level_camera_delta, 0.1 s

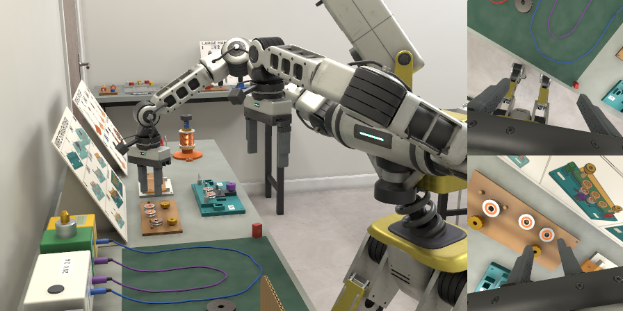R -231 525 1507, 1 100 0, -84 0 54, 39. L 65 335 1173, 0 100 0, -48 0 88, 110. Base. Camera 1413, 0 28 96, 100 1 0

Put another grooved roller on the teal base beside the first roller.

R495516499500500501500 L500500500500500500500 B500500500
